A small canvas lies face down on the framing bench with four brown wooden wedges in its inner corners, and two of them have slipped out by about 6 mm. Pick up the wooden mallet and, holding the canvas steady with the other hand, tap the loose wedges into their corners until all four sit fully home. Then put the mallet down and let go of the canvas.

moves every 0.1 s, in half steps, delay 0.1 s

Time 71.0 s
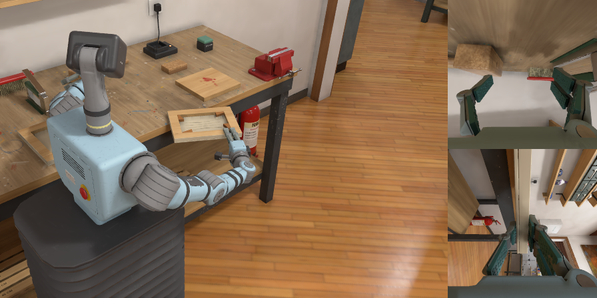C535 R515745626478500598500400500019e496724523 L357726688430556545446500416106e369711612

hold
L490492485499504494500
L480486468499504490500
L463494458498492498500
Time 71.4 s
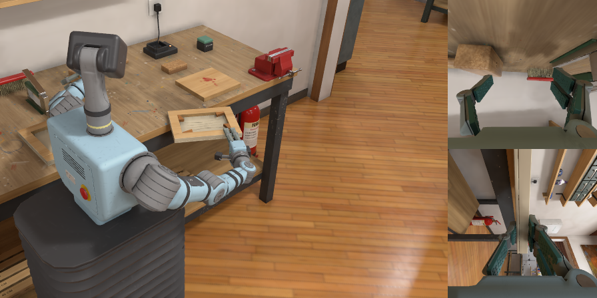C535 R515745626478500598500400500019e496724523 L357726687431557545445501416106e366710611

L453508459499480506500
L467508476498482504500
L489502491
hold
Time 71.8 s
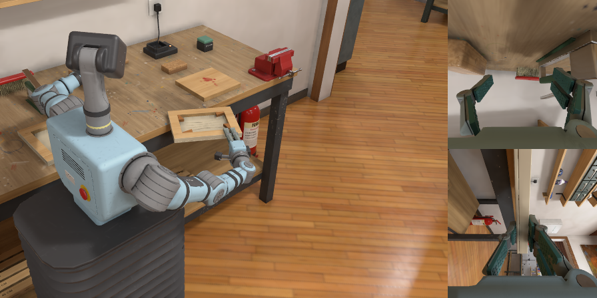C535 R515745626478500598500400500019e496724523 L349726679427556540453501412106e356703609

hold
L527508529503512494500
L558516564505524487514
L573512578505530489500
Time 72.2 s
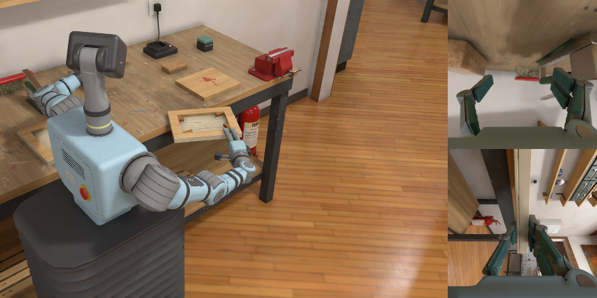C535 R515745626478500598500400500019e496724523 L351727682429557541451502413106e359705609

L571504578506530495500
L563500577503532508500
L553498573500532516500
L533496545502522514500
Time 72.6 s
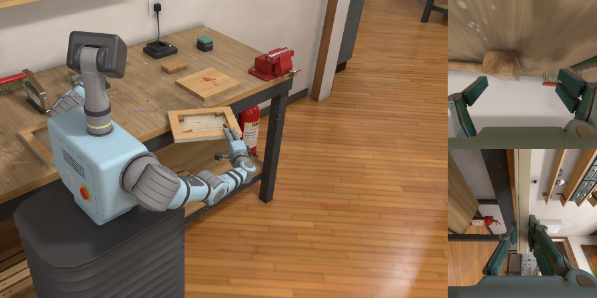C535 R515745626478500598500400500019e496724523 L365729699441560555434504425120e377711614

L512496515
hold
hold
L495514511502504500500
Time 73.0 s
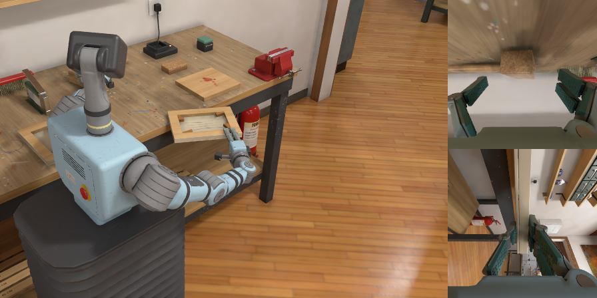C535 R515745626478500598500400500019e496724523 L369728705443556560427499432120e383711616

L491528523502506500500
L489532529502508500500
L489530527502508500500
L487524524
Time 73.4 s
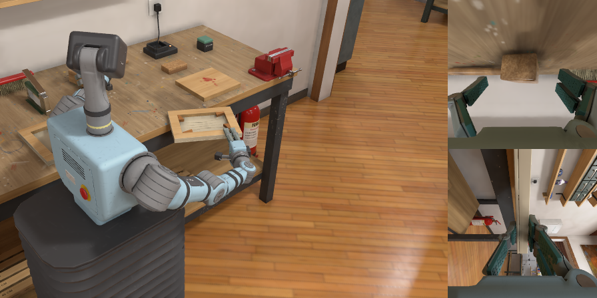C535 R515745626478500598500400500019e496724523 L367733709445556563425500434120e384711616

L483520524
L483518524
L484518520
L493510511500502500500
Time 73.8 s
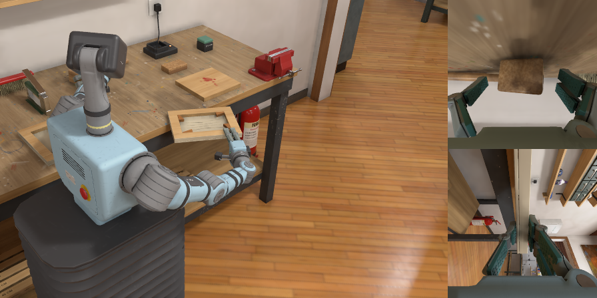C535 R515745626478500598500400500019e496724523 L363738715446556564424500435120e388706618

hold
L500500500
L500500500500500500475
hold
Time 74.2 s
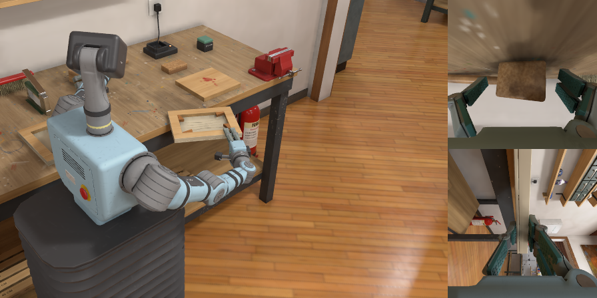C535 R515745626478500598500400500019e496724523 L362740716447556564423500436120e390703620

hold
hold
hold
hold
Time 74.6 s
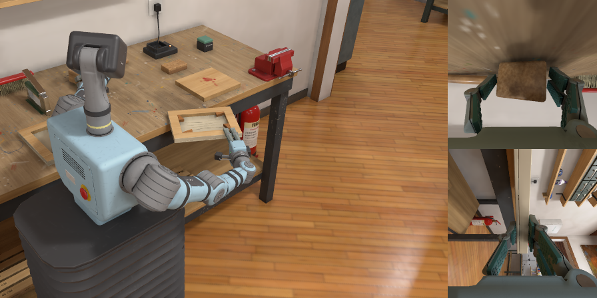C535 R515745626478500598500400500019e496724523 L363740716447556564423500436095e390702620

L498498498500500500460
L498498498500500500460
L500500500500500500460
L502500500500500500460
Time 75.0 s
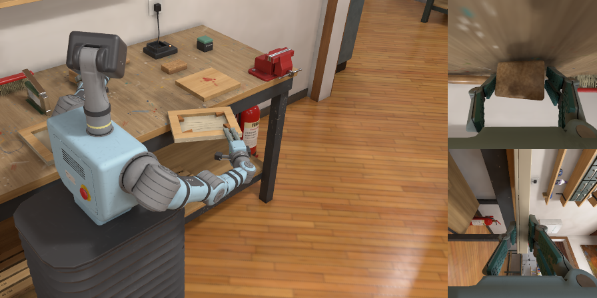C535 R515745626478500598500400500019e496724523 L362740716447556564423500436084e390703620

L500502500500500500460
L498502500500500500490
L498502500500500500490
L498502500500500500490
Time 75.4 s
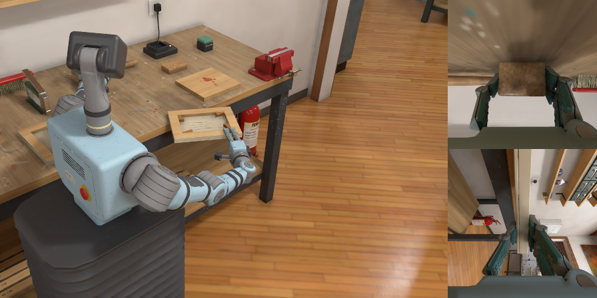C535 R515745626478500598500400500019e496724523 L363740716447556564423501436074e390702620

hold
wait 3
L501500494
L508500485500504500500
L517500474500508500500
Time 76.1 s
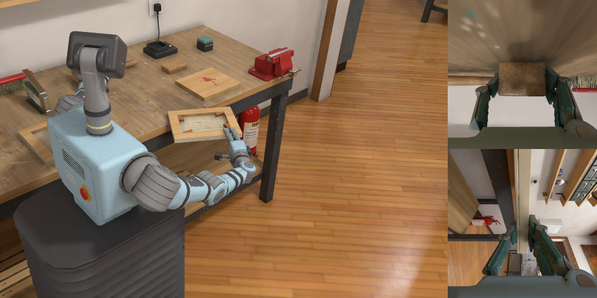C535 R515745626478500598500400500019e496724523 L363740716447556564423501436074e389704619

L524500465500510500500
L529498456500512500500
L533498452500514500500
L536500448500514502500
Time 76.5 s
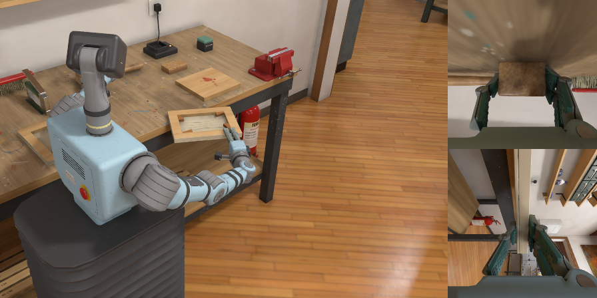C535 R515745626478500598500400500019e496724523 L368740709453555568418501443074e377715612

L536500448500514500500
L536500448498514500500
L537500450498514500500
L537500450498514500500
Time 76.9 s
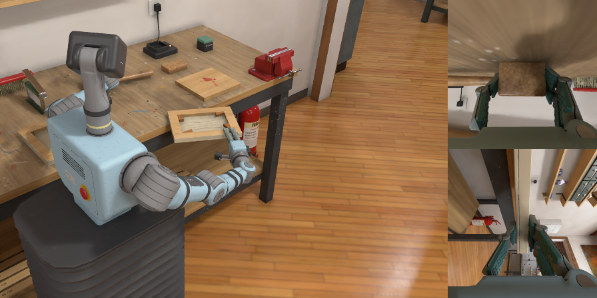C535 R515745626478500598500400500019e496724523 L378740696462555574411501454074e362716606

L538500447498516500500
L538500447498516500500
L538500447500516500500
L538500449500514500500
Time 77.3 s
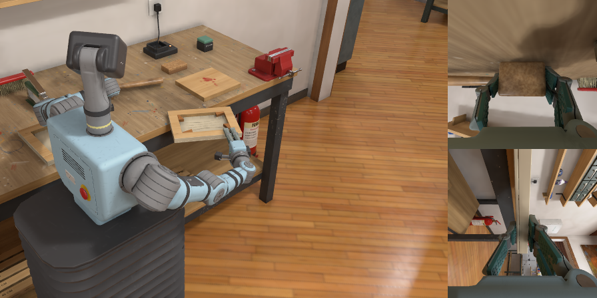C535 R515745626478500598500400500019e496724523 L386740685470555578407501464074e356713603

L538500449498514500500
L538502447498516500500
L537502452500516500500
L523502471
